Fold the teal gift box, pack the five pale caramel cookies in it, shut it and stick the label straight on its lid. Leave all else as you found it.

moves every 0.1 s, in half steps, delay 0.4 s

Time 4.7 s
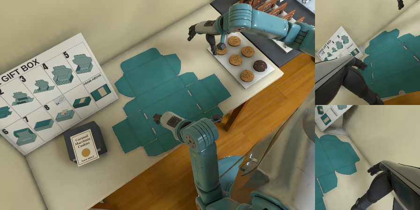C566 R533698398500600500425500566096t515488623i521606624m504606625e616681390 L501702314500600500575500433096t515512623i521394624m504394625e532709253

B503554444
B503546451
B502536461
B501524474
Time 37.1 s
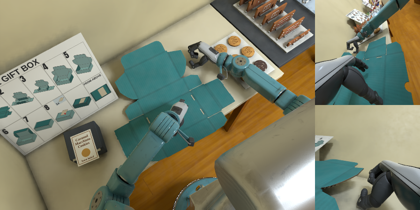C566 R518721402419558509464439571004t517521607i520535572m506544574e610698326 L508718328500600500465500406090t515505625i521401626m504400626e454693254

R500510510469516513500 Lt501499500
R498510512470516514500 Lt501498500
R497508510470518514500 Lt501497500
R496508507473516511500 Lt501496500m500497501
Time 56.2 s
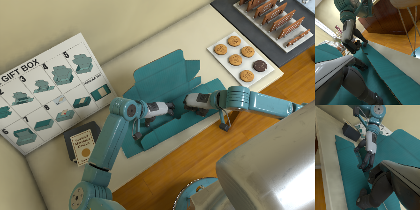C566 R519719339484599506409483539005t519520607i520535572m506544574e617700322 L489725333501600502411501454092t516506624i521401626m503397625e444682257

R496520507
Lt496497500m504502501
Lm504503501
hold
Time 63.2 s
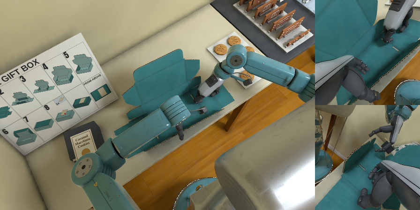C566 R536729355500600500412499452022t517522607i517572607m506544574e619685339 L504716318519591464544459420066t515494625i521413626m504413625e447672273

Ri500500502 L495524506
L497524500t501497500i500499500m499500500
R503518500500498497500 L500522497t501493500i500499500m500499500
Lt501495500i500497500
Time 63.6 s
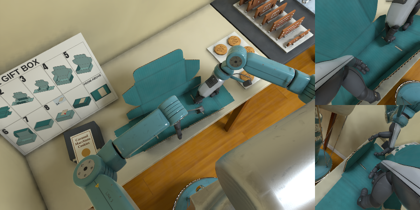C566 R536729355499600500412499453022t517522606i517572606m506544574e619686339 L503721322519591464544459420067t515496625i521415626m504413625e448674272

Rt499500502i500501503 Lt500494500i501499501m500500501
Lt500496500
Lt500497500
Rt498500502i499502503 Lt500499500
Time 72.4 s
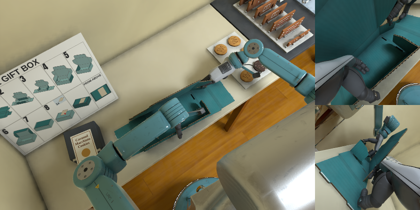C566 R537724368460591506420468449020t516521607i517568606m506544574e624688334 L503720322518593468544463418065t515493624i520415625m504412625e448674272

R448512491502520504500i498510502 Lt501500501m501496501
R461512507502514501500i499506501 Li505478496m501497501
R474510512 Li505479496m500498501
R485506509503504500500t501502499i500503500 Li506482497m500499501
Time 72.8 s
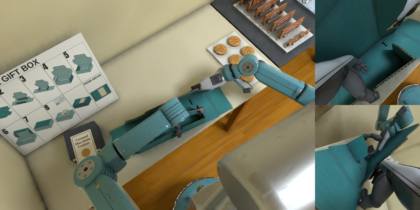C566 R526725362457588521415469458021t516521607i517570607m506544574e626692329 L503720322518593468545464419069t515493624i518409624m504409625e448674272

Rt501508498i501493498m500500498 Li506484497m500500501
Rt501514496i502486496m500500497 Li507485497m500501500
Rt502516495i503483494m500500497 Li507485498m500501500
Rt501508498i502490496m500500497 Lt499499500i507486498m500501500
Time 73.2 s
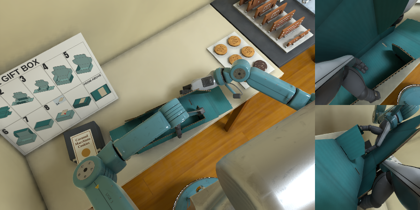C566 R519726363458587524412467465025t516521607i516578609m506544574e621695327 L503720322518593469545464418071t516494625i519407624m505409625e448674272

Rt500499501i500498500m500500497 Li507487498m499502500
R497504503t499492503i499503503m500500497 Li507487498
R500502510493506496500t499491503i499505503m500500497 Li507488498
R503502518481512495500t499492502i499505502m500500497 Lt498499500i507489499m500501500
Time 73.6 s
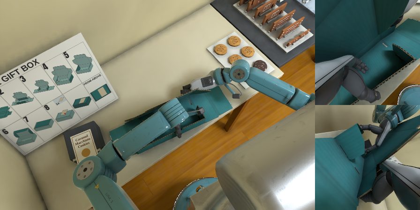C566 R519726363458587524412467466003t518536602i518564604m506544571e620696327 L502720322518593469546464419070t516494625i520408625m505410626e448674272

R507500526474516494500i499504502m500500506
R509498530471518491500t500493501i499506502m500500506 Li507490499
R510496532468518492500i499504501m500500506 Lt498498500i507490499
R510496529466518490500m500500503 L505526494489504494500i507491499
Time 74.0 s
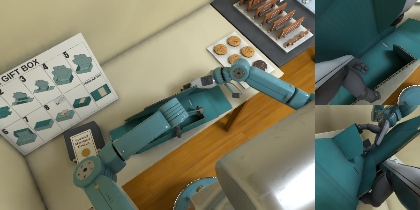C566 R519726364459588523411467468010t517530605i518565606m506544567e620695327 L502721322518593469546464419069t516494625i520409625m504412626e448674272

R512498526466518490500t500499500
R513500521466518490500 L508526494t498498500i506492500
R516502518468518492500 Lt498498500i506492500
R517502517469518490500 Li506493500
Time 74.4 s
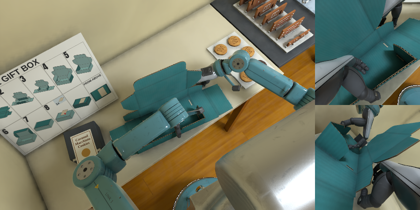C566 R521725369467594505406468489021t517522607i517572608m506544573e617694331 L502721322518593469546464419069t516494625i521409625m504412626e448674272

R517502517468520489500 Li506493499
R517502517466518490500
R517502514468518492500
R518504510468518492500 Li505494500
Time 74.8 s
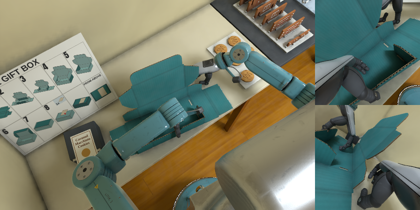C566 R525725372473595485404474509022t517521606i517572608m506544574e615691334 L502721323518593469546464419068t515494624i522411626m504412626e448674271

R517506501466518490500
R516506493468518492500 Li505495500
R513506490475514492500
R511504493481510495500 Li505496500
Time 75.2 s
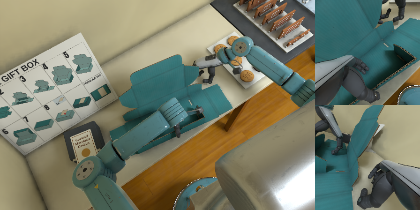C566 R529725374476591466405485528022t517521606i517572608m506544574e614689336 L502721323518593469546464419068t515494624i522410625m504412626e448674271

R505504497490506497500
hold
Lt500498500i504497501
Lt500497500
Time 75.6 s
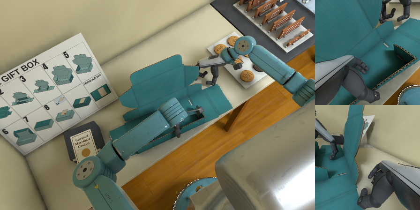C566 R532725372476583450409498541022t517521606i517572608m506544574e615689336 L502721323518593469546464419068t515494624i522411625m504412626e448674271

R500502497
R502506478
R506512461 Li504498500
R511510455
R514502455
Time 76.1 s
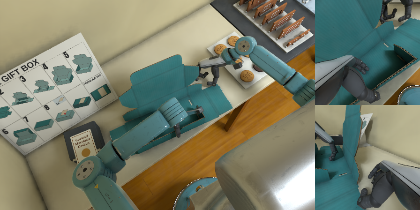C566 R533725371476582448409500543022t517521606i517572608m506544574e616689336 L502721323518593469546464419068t515494624i521411625m504412626e448674271

R513498453
R511498455 Li504499501
R507498459503496503500
R502500466510490503500 Lm500500499
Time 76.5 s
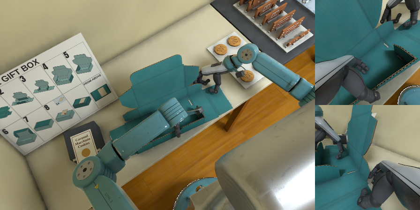C566 R534727363476582449410500543022t517521606i517572608m506544574e621691332 L502721323518593469546464419068t515494624i521411625m504412626e448674271

R500502472517484504500i500500499 Li503500501
R499504479521482507500
R500506484518484507500
R502506488515488504500i500499500 Lm500500501
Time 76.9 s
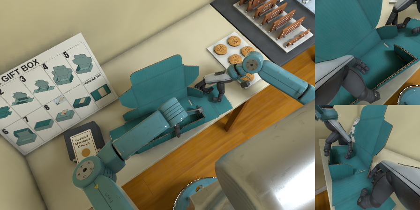C566 R536726354476583450409499542022t517521606i516573608m506544574e628692327 L502721323518593469546464419068t515494624i521411625m504412626e448674271

Lt500496501
R500502500 Lt500496500
R499502502500498500500 Li504501501
hold
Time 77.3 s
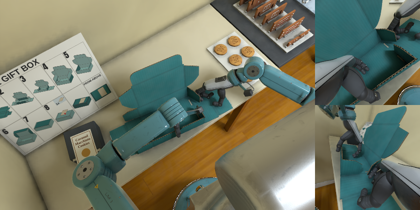C566 R536727349478588459405490530022t517521606i517573607m506544574e630693325 L502721323518593469546464419068t515494624i521412625m504412625e448674271

R499502502500500500500
hold
R497500503509494502500
R496500505516486506500 Li503502501
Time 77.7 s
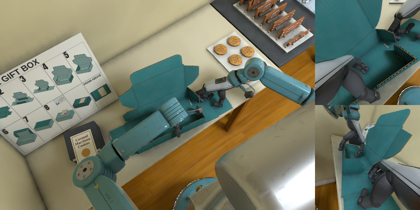C566 R536727348478590461404488527022t517521606i517572607m506544574e631693325 L502721323518593469546464419067t515494624i521412626m504412626e448674271

R493498505523482506500 Lt500496501
R493498505528480507500
R492498506528478507500i500501501 Li503502500
R492498506528476507500
R491498505529476509500
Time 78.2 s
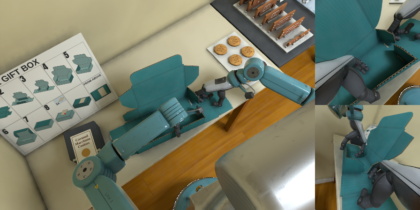C566 R536727349478591466404485522021t517521606i517572607m506544574e631693325 L502721323518593469546464419067t515494624i521412626m504412626e448674271

R492500504529478509500 Lt500495500
R491500505528478507500
R488500508528478507500
R485500509529478509500i500500499 Lt500495500
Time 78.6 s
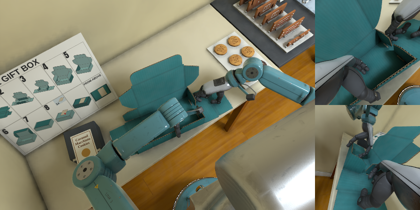C566 R534726350477596482403477502022t517521606i517572608m506544574e630692326 L502721323518593469546464419067t515495625i521412625m504413626e448674271

R486500507529478509500
R488500508528478507500
R485500509526480509500
R476502504524490509500 Lm501500500
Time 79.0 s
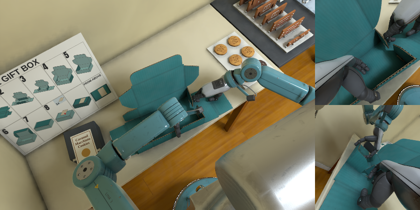C566 R532726352473596499406473480022t517521606i517573608m506544574e629692327 L502721323518593469546464419066t515494624i522413625m504413625e448674271

R466504500520504511500
R460504501510518513500
R462504505501524511500 Li502501501
R467504512498520509500
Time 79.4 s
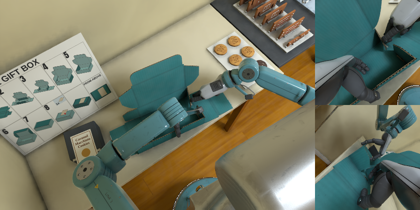C566 R529726354465593514413474459022t517521606i517572607m506544574e628692328 L502721323518593469546464419066t515494624i522413625m504413625e448674271

R473504517498514506500i500501501
R484506513499508502500 Lm499500500
R496506505 Li501502501
R514504496500492497500
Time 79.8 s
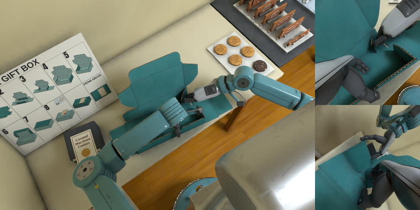C566 R521726355460588526411470465022t517521606i517572607m506544574e625696324 L502721323518593469546464419066t515493624i522413625m505413625e448674271

R529500490501482493500
R545498493497478487500 Lt500496501
R551496498493478484500
R550496502487480479500
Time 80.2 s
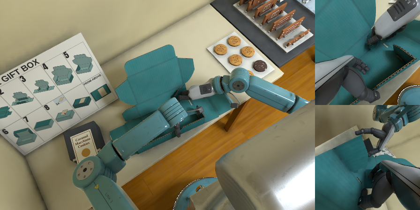C566 R517726357460587528410468471022t516521606i517573608m506544574e621698322 L502721323518593469546464419066t515493624i521413625m504413625e448674271

R544498503483486473500
R529502496483494470500
R513504487484500469500i500499500 Lt501495500
R507504485485502467500
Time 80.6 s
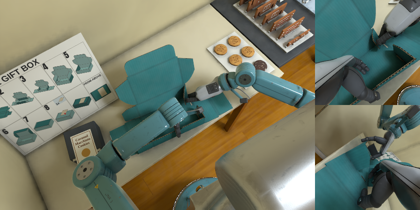C566 R526725355464591521412474459022t517522606i517573608m506544574e627693327 L502721323518593469545464419067t515494625i521413625m504413625e448674271

R507506485487502471500
R505514488489502478500 Li502501501
R504518493493502486500
hold
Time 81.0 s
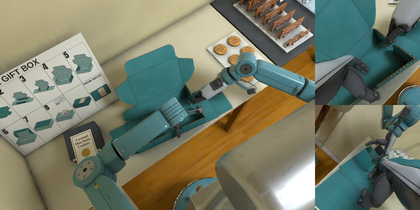C566 R533726353483598508411488456022t517522606i517573608m506544574e626688333 L502721323518593469545464419067t515494625i521413625m504413625e448674271

R503510497i500500499
Ri500499499
hold
R504506501
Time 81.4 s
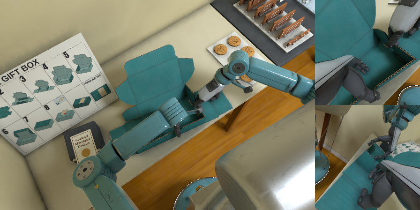C566 R535727350498600501409499458022t517521606i516573608m506544574e621688336 L502721323518593469545464419066t515494624i521413626m504413625e448674271

R512504507i500498500
R521500512501498498500
R524504512
R521510512i500498500 Li502501500
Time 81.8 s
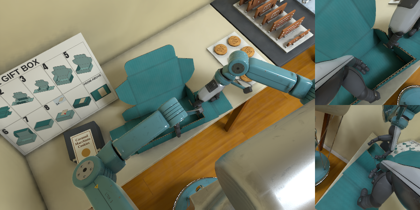C566 R535728350499600499409499459022t517521606i516574607m506544574e621688336 L502721323518593469545464418066t515494624i521413626m504413625e448674271

R514518509
R505524504 L507522488
R502520501i500499501 L507510488
Ri500500502 L507496485490504497500
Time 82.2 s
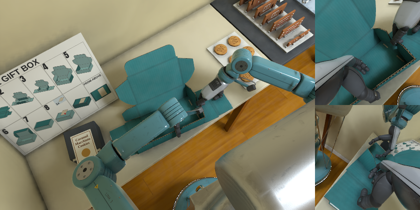C566 R539728352500600500409500459022t517521606i517573607m506544574e623687336 L502721323518593469545464418066t515494624i521413626m504413625e448674271

L503492477491510498500
L494488469494514498500t500500499i499501500
Rt499500502 L482494475497510497500t500503500i498499500
L475500487
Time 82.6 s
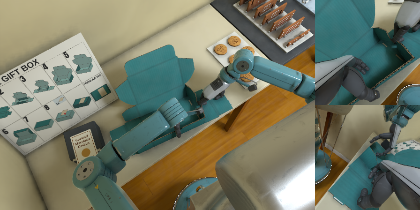C566 R540729352500600500409500458021t517521605i517572606m506544574e624687336 L503721322519593467545462419064t516491625i522412625m504413625e448674271

Ri499501503 L480504499
Rt498500502 L490508510t500501500
L495514509
Ri499502503 L498520506
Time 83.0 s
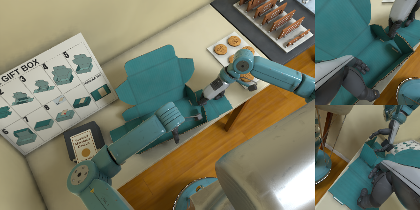C566 R540729353500600500409500458021t517521606i517572606m506544574e624687336 L501719316517592464539460417063t516491624i522414626m504413625e445673268

L499520504
L500524500t500498500
Ri499503503 L500524497t500497500i501496500m500498500
Rt498500501 L501522496i501494500
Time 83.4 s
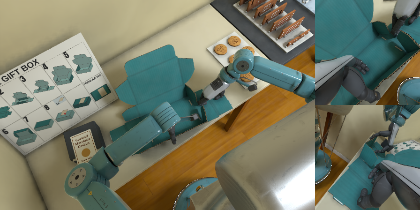C566 R540729352500600500409500458021t517521606i517571607m506544574e624687336 L498720317517591464538460417067t515495624i521414626m504413625e443673267

Lt500497500i501492500m500496501
Ri499504503 Li501491500m500495501
R502516501 L501520496493502499500t500497500i501490500m500494501
R509498505497498500500 Li502489500m501493501
